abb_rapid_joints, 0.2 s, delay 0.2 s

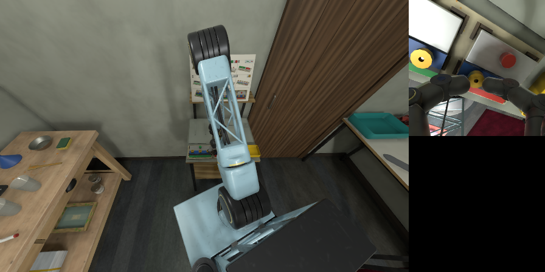R joints 5 42 -15 134 57 5 15, 479 -171 47, 0 -10 -99, 3 -99 10, 15, tips 0 -21 158, 30 109 169, 0 17 161, -30 107 170. Torso joints 612. Camera 9 170 937, 57 -27 -78, -43 -90 0
MoveAbsJ [5.0,42.4,-15.0,134.0,57.2,5.1,15.3], vmax, fine, tool0;
g_MoveTo 15.3;
Set_thumb [0.0,-21.3,158.0];
Set_index [30.3,109.1,169.1];
Set_middle [0.0,17.3,160.6];
Set_ring [-30.3,106.6,170.0];
Set_torso [611.6];

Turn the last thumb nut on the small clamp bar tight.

MoveAbsJ [-7.0,46.1,-28.1,132.3,65.2,14.9,33.7], vmax, fine, tool0;
g_MoveTo 0.7;
Set_thumb [0.0,-12.4,153.9];
Set_index [30.3,99.7,174.3];
Set_middle [0.0,2.3,152.6];
Set_ring [-30.3,96.9,175.2];
